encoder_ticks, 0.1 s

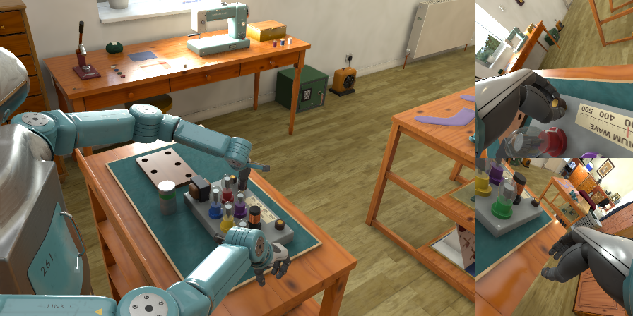R joints 79 2 -92 57 -115 47 -153, 581 60 104, 0 0 -100, 81 58 0, 32, tips 15 23 125, 21 70 126, 4 70 126. L joints 74 43 -84 63 45 -87 105, 556 463 86, 0 0 -100, -17 -99 0, 22, tips 15 -29 124, 22 -65 125, 4 -67 125. Torso joints 473. Base. Camera 419 -603 915, 9 82 -56, 100 -9 3
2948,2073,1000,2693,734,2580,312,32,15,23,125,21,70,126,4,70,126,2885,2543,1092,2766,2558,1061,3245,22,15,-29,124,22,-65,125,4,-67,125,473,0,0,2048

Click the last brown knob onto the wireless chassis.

2948,2073,1000,2693,734,2580,312,32,15,23,125,21,71,125,4,70,125,2877,2538,1092,2757,2554,1071,3248,8,17,-46,118,21,-54,122,5,-60,123,473,0,0,2048
